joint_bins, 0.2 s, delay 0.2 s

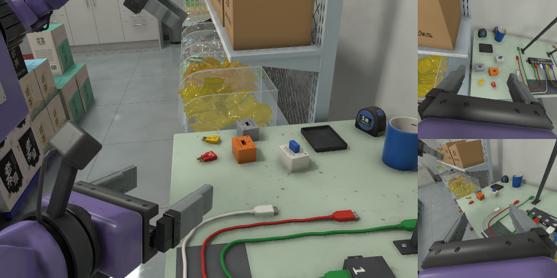R joints 137 108 31 140 112 31 -60, 422 -170 207, 50 82 -27, 85 -52 2, 94. L joints 111 106 95 143 64 75 13, 437 320 310, 76 -18 -62, -16 -98 9, 94. Torso joints 741. Camera 469 -475 439, 2 87 -49, 100 -6 -6

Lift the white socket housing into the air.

126 119 131 129 123 121 148 255 125 121 124 128 118 126 139 255 128
